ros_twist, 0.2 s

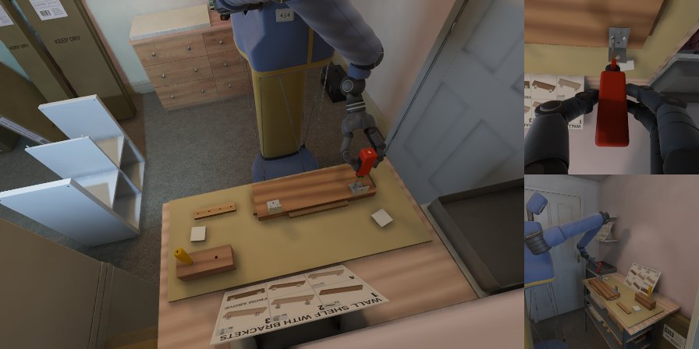R 696 76 215, 71 0 -71, 2 100 2, 35, tips 0 -28 175, 15 29 177, -15 30 177. Camera 1126 -333 914, -57 7 -82, 22 97 -7

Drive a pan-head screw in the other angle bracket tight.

twist: {linear: {x: 0.000, y: 0.000, z: 0.000}, angular: {x: 0.00, y: 0.00, z: 0.00}}
gripper: {position: 0.021}
thumb: {thumb_x: 0.000, thumb_y: 0.000, thumb_z: 0.000}
index: {index_x: 0.000, index_y: 0.000, index_z: 0.000}
middle: {middle_x: 0.000, middle_y: 0.000, middle_z: 0.000}
